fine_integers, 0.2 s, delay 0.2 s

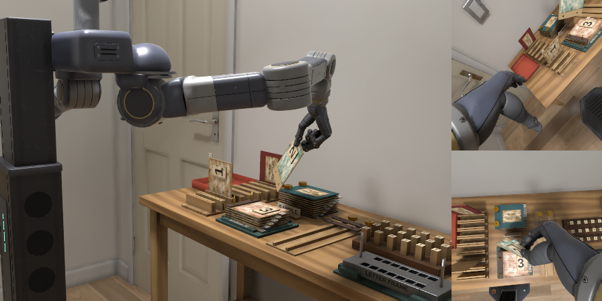R 562 -185 221, -34 54 -77, 77 -32 -55, 0, tips 16 41 123, 24 53 125, 9 54 125, -9 34 65, -21 40 52. L 307 275 259, -12 0 -99, -97 23 12, 96, tips 15 12 123, 21 -106 124, 4 -106 125, -13 -107 122, -28 -104 102. Base. Camera -396 -1170 443, 57 80 -18, 81 -58 2
56198,-18530,22059,-21148,-12485,256,0,1607,4103,12331,2445,5325,12500,911,5371,12470,-927,3422,6455,-2125,4021,5192,30662,27542,25883,18822,-23905,-1091,9600,1508,1202,12308,2107,-10567,12423,400,-10621,12530,-1252,-10689,12155,-2812,-10438,10221,0,0,0

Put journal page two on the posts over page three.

49812,-18994,21721,-19770,-7230,382,0,1933,6748,11038,2063,4003,11908,547,4001,11701,-936,3419,6456,-2102,4027,5179,30678,27563,25884,18807,-23902,-1106,9600,1508,1201,12308,2107,-10567,12423,400,-10620,12530,-1252,-10689,12154,-2812,-10438,10222,-14,13,-2
